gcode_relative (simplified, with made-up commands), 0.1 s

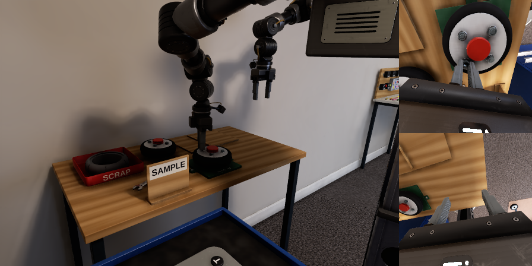R 440 -299 1067, 0 0 -100, -26 -96 0, 70. L 500 59 918, -1 0 -100, -81 59 0, 12. Base. Camera -46 770 1255, 59 -75 -30, -79 -62 1

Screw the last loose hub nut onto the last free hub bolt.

T2 G91 G1 X0.0 Y0.1 Z0.0 A-0.4 B-0.2 C-10.5 S9.5
